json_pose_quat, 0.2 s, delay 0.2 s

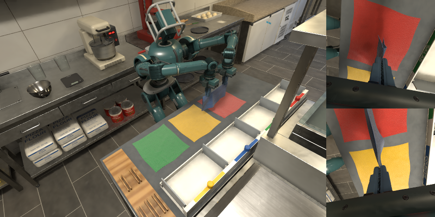R 472 -34 173, 0 -2 -100, 100 6 0, 2. L 467 139 174, -1 0 -100, 100 4 -1, 2. Base. Camera 1054 -776 876, -63 42 -65, 62 78 -9
{"right": {"position": [0.472, -0.034, 0.173], "rotation": [0.005, 0.686, 0.727, -0.006], "gripper": 0.002}, "left": {"position": [0.467, 0.139, 0.174], "rotation": [0.004, -0.691, -0.723, 0.001], "gripper": 0.002}, "base": [0.000, 0.000, 0.000]}

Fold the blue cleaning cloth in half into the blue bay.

{"right": {"position": [0.472, -0.034, 0.174], "gripper": 0.004}, "left": {"gripper": 0.004}, "base": [0.000, -0.058, 0.006]}
